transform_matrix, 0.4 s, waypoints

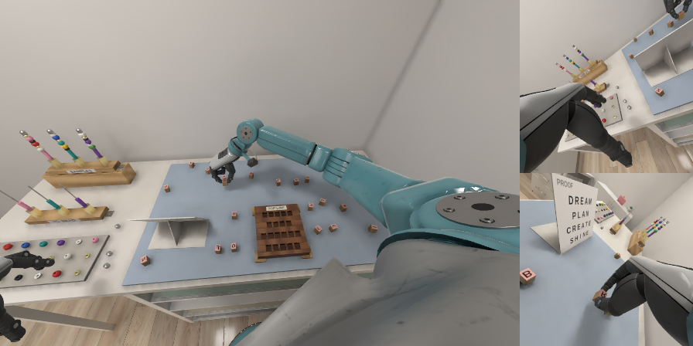R 562 -193 72, 1 0 -100, 53 85 0, 5, tips 15 33 124, 16 60 125, 6 44 67. L 428 256 160, 0 0 -100, -98 20 0, 96, tips 15 12 123, 21 -106 124, 4 -106 125. Base. Head -35 45. Camera 126 -46 551, 58 -41 -71, -57 -82 0
right matrix: -0.850 0.527 0.008 0.562 0.527 0.850 -0.005 -0.193 -0.010 0.000 -1.000 0.072; gripper: 0.005; thumb: 0.015 0.033 0.124; index: 0.016 0.060 0.125; middle: 0.006 0.044 0.067
left matrix: -0.201 -0.980 -0.002 0.428 -0.980 0.201 0.003 0.256 -0.003 0.003 -1.000 0.160; gripper: 0.096; thumb: 0.015 0.012 0.123; index: 0.021 -0.106 0.124; middle: 0.004 -0.106 0.125
base: 0.000 0.000 0.000
head: -0.611 0.785

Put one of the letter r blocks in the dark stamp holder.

right matrix: -0.998 0.056 0.001 0.474 0.056 0.998 0.000 -0.217 -0.001 0.000 -1.000 0.080; gripper: 0.000; thumb: 0.016 0.046 0.119; index: 0.018 0.046 0.120; middle: 0.006 0.044 0.064
left matrix: -0.201 -0.980 -0.002 0.428 -0.980 0.201 0.004 0.256 -0.004 0.003 -1.000 0.160
head: -0.609 0.785
